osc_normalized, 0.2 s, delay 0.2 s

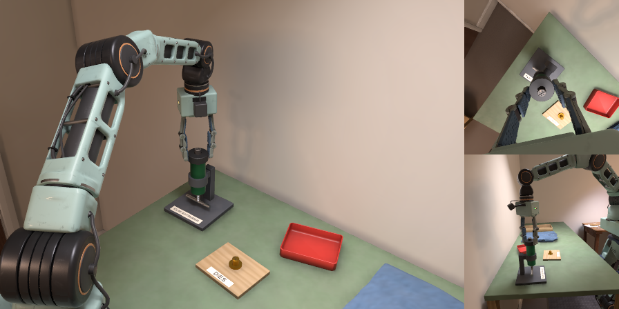R 618 260 1007, 0 -2 -100, 82 -57 1, 56. Base. Camera -191 -488 1668, 68 52 -52, 63 -78 3

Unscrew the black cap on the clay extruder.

[0.000, 0.000, 0.000, 0.000, 0.004, 0.646, 0.32, 0.000, 0.000, 0.000]
